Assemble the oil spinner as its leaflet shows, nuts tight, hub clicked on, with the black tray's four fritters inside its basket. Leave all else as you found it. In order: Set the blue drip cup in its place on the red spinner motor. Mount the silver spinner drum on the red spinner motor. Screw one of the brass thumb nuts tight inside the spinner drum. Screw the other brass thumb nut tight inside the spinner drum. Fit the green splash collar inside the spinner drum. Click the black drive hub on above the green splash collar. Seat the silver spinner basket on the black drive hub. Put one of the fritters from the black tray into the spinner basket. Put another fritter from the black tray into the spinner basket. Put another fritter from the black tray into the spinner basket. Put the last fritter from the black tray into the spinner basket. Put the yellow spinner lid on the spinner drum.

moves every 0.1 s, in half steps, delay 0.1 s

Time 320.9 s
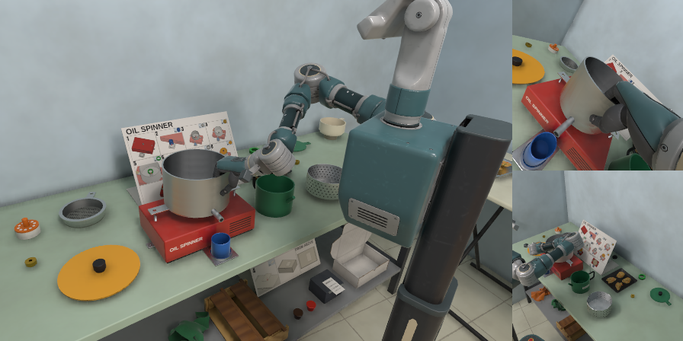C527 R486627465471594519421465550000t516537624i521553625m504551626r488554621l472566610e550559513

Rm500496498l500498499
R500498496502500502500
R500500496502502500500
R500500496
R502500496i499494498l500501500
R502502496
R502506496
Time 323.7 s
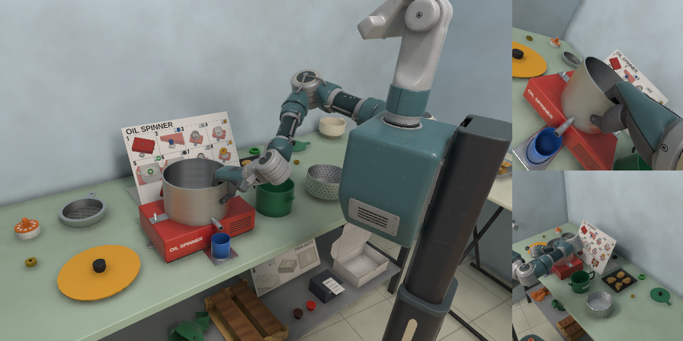C527 R485635466473595518421468552000t515537624i520553625m504551626r488554621l472566609e548564513

Rt500498500i500501500m500501500r500501500l500502500
R502498496t500499500i500502500m500502500r500502500l500503500
Rt500499500i500503500m500503500r500503500l500504500
Rt500496500i500507500m500506500r500506500l500505500
Rt500490500i500513500m500512500r500509500l500510500
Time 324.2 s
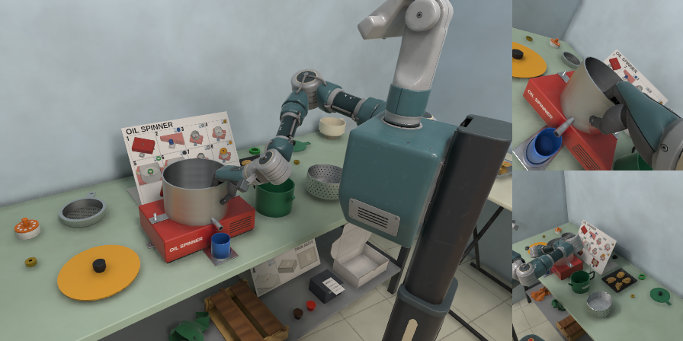C527 R485635465473594519421467551006t515534624i520556625m504554626r488557621l472569609e548564513

Rt500490500i500512500m500512499r500510500l500510501
Rt500495500m500510500r500508500l500506501
Rl500501500
Ri501500500l500497500
Rm500501500l500496500
Rl500495500
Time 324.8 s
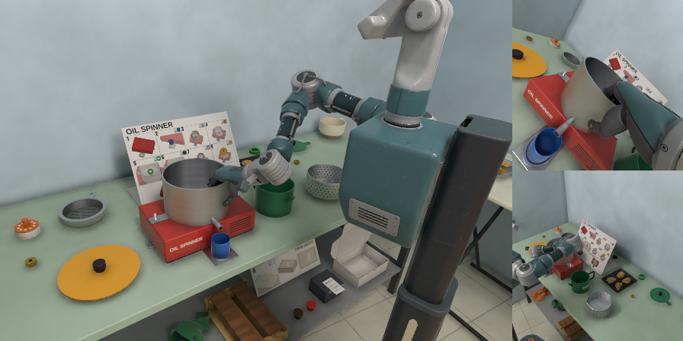C527 R485635465472594519421466551028t515525624i521569625m504568626r488568621l473577609e548564513

Rl500495500
R500498498l500496500
R500494498
R500484498
R500470496
